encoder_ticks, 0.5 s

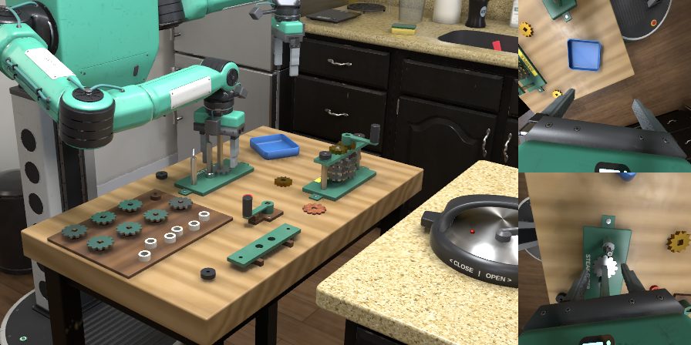R joints 78 18 -88 109 -102 91 -13, 467 21 44, 1 1 -100, 97 25 1, 61. L joints 107 72 -93 127 -79 96 -69, 436 329 203, 1 -1 -100, -82 58 -2, 110. Torso joints 625. Base. Camera 1488 -1197 699, -55 74 -40, 80 60 1
2936,2249,1043,3288,888,3086,1894,61,3261,2865,988,3498,1152,3140,1263,110,625,0,0,2048

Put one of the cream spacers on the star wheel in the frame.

2997,2246,1100,3301,968,3140,1906,61,3261,2865,989,3498,1152,3140,1263,110,625,0,0,2048
